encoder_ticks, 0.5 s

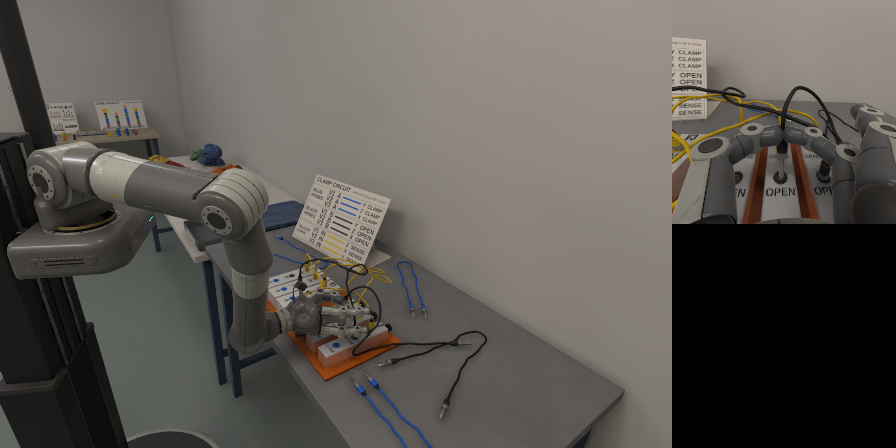R joints 31 85 15 109 -15 -105 103, 657 19 985, 94 35 -3, 35 -94 0, 0, tips 0 -13 158, 30 95 176, 0 9 161, -30 95 176. Torso joints 991. Base. Camera 465 -843 1619, 17 90 -41, 99 -17 3
2402,3017,2216,3289,1882,858,3216,0,0,-13,158,30,95,176,0,9,161,-30,95,176,991,0,0,2048

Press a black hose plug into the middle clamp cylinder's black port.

2401,3017,2215,3288,1882,858,3217,0,0,3,147,30,95,176,0,-18,141,-30,95,176,991,0,0,2048
